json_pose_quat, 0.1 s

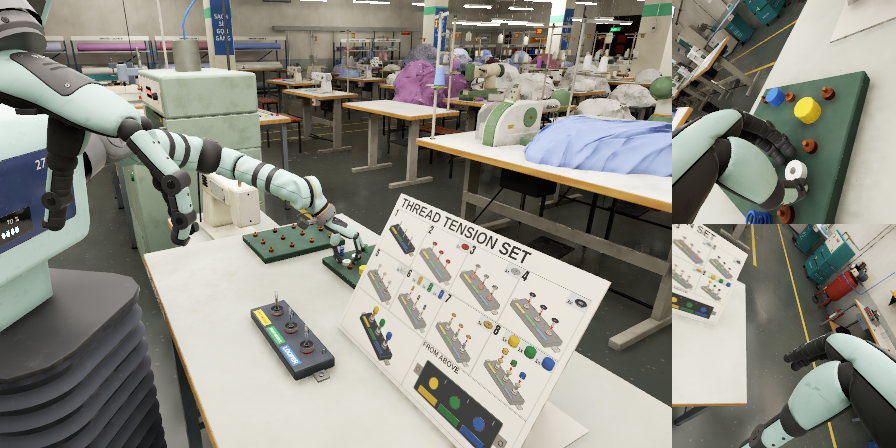R 467 -309 1225, 0 0 -100, 100 0 0, 81, tips 13 -10 103, 18 89 104, 3 90 105. L 530 449 832, 3 0 -100, -100 -9 -3, 24, tips 13 -22 104, 20 -59 105, 5 -59 104. Base. Camera 664 -575 1336, -14 92 -37, 99 15 -1
{"right": {"position": [0.467, -0.309, 1.225], "rotation": [0.001, -0.707, -0.707, -0.001], "gripper": 0.081, "thumb": [0.013, -0.010, 0.103], "index": [0.018, 0.089, 0.104], "middle": [0.003, 0.090, 0.105]}, "left": {"position": [0.530, 0.449, 0.832], "rotation": [0.011, -0.736, 0.676, -0.012], "gripper": 0.024, "thumb": [0.013, -0.022, 0.104], "index": [0.020, -0.059, 0.105], "middle": [0.005, -0.059, 0.104]}, "base": [0.000, 0.000, 0.000]}

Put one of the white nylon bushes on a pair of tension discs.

{"right": {"position": [0.468, -0.309, 1.225]}, "left": {"position": [0.530, 0.449, 0.831], "rotation": [0.011, -0.737, 0.676, -0.011], "gripper": 0.028, "thumb": [0.013, -0.019, 0.104], "middle": [0.006, -0.060, 0.105]}}
